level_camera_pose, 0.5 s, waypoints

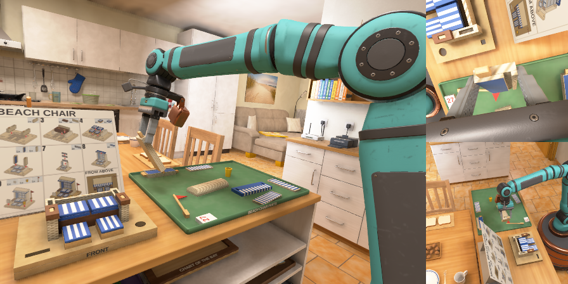R -195 132 683, -16 97 -17, -59 4 81, 55. Base. Camera 1136, 2 18 98, 100 -9 0
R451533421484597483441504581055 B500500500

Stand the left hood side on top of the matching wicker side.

R422529382450578461439501580045
